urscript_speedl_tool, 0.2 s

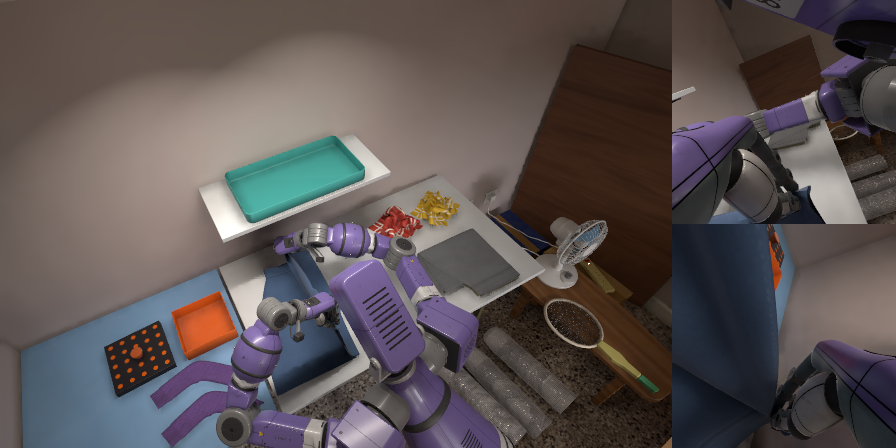R -232 1197 970, -19 79 58, -97 -5 -26, 0, tips 15 39 125, 22 56 126, 3 52 127, -12 47 122. L -39 1079 602, 36 93 2, -69 28 -67, 0, tips 16 -32 124, 21 -47 124, 3 -45 125, -12 -47 122. Base. Camera 1329, -3 74 67, 100 3 0

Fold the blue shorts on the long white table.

speedl(in_tool([0.020, 0.033, 0.009, 0.13, -0.05, -0.11]), a=5) # right
rq_move(255) # right
set_thumb([0.000, 0.000, 0.000]) # right
set_index([0.000, 0.000, 0.000]) # right
set_middle([0.000, 0.000, 0.000]) # right
set_ring([0.000, 0.000, 0.000]) # right
speedl(in_tool([-0.028, 0.107, -0.010, 0.18, 0.00, 0.03]), a=5) # left
rq_move(255) # left
set_thumb([0.000, 0.000, 0.000]) # left
set_index([0.000, 0.000, 0.000]) # left
set_middle([0.000, 0.000, 0.000]) # left
set_ring([0.000, 0.000, 0.000]) # left
set_base([0.000, 0.000, 0.00])
